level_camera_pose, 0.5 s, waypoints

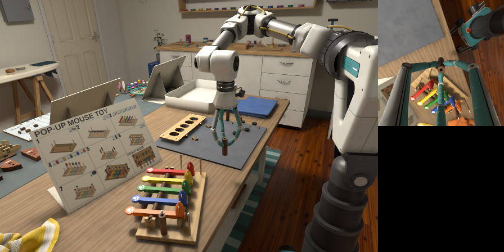R 113 457 793, 1 100 0, 12 0 -99, 14, tips 0 -13 198, 12 7 199, -12 6 200. Base. Camera 612, -2 44 90, 100 4 0
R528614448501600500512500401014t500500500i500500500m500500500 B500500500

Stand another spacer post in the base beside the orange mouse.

R506609399501600499512499401000t500512495i484492493m518489492
